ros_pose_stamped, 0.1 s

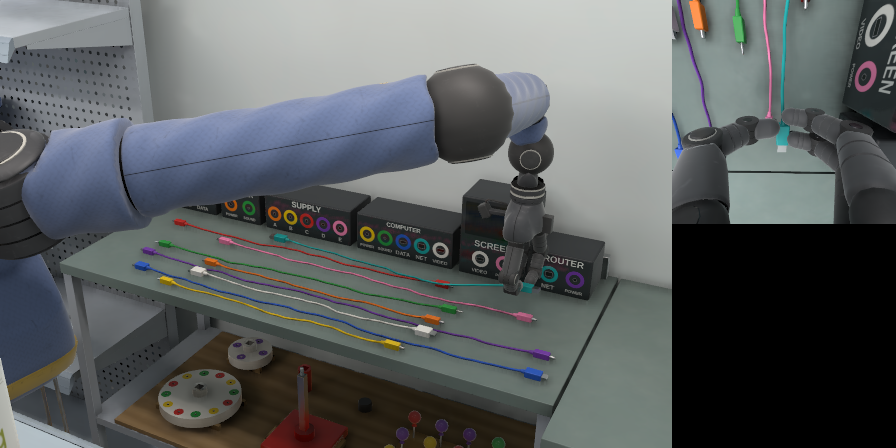R 850 -539 54, 1 1 -100, 99 17 1, 5, tips 0 -17 159, 15 6 161, -15 15 160. Base. Camera -396 -1181 824, 68 60 -42, 65 -76 -2
pose: {position: {x: 0.8501, y: -0.5392, z: 0.0535}, orientation: {x: 0.644, y: 0.765, z: 0.005, w: 0.001}}
gripper: {position: 0.0051}
thumb: {thumb_x: 0.0000, thumb_y: -0.0168, thumb_z: 0.1587}
index: {index_x: 0.0152, index_y: 0.0065, index_z: 0.1614}
middle: {middle_x: -0.0152, middle_y: 0.0150, middle_z: 0.1605}
base: {forward: 0.0000, left: 0.0000, turn_left: 0.000}

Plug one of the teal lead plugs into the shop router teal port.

pose: {position: {x: 0.8518, y: -0.5416, z: 0.0595}, orientation: {x: 0.580, y: 0.815, z: 0.005, w: 0.000}}
gripper: {position: 0.0000}
thumb: {thumb_x: 0.0000, thumb_y: 0.0067, thumb_z: 0.1427}
index: {index_x: 0.0152, index_y: -0.0140, index_z: 0.1469}
middle: {middle_x: -0.0152, middle_y: -0.0055, middle_z: 0.1485}
